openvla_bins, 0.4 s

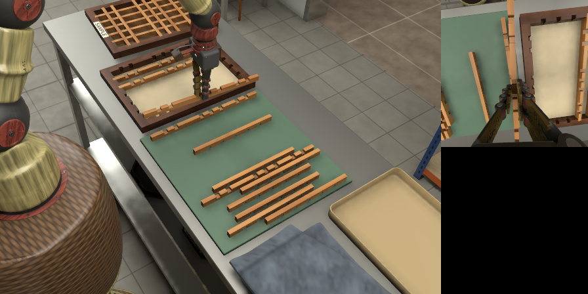R -52 -165 1414, -4 64 77, -47 -69 55, 11. Base. Camera 1056, 3 -67 -74

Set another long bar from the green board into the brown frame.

96 76 169 144 118 128 1 128 128 128
